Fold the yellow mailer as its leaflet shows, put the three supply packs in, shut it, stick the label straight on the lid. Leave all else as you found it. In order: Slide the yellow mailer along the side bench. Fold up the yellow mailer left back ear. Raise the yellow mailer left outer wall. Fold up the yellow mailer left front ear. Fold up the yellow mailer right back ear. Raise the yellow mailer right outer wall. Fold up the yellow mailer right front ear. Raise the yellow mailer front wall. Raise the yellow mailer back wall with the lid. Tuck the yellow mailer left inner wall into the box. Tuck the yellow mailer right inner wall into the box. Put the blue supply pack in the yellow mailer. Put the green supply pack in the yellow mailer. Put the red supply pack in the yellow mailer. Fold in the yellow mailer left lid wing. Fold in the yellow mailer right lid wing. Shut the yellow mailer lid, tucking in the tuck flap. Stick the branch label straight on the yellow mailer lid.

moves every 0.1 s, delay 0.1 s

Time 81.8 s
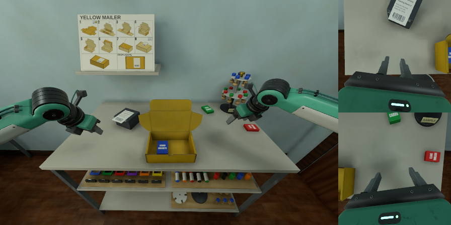C535 R581590363495590543597494524081e651557275 L418590342500591542598509480032e343566272 E500535

R494501555502496502500
R494501556502496502503
R493502555502497502500
R493501555502497502503
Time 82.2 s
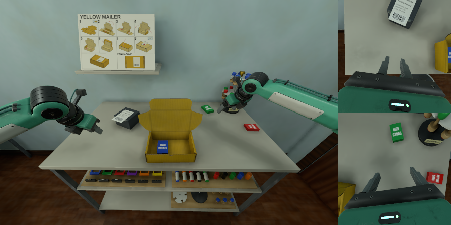C535 R579590387490589544596496529087e643556290 L418589342500591542598509480032e343566272 E500535

R493501555502497502500e471500534
R493502555502496502504
R493501555502496502500
R494503554502497502500
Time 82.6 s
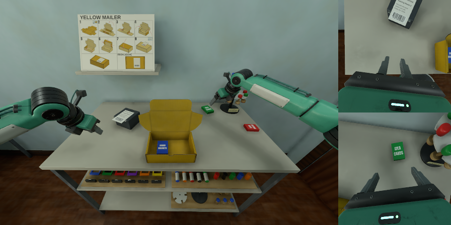C535 R576592411485588545594499534094e631558304 L418589342500591542598509480032e343566272 E500535

R494509549502497502500
R495518541502498501500
R498533529502499501500e473512518
R500543516e483519511
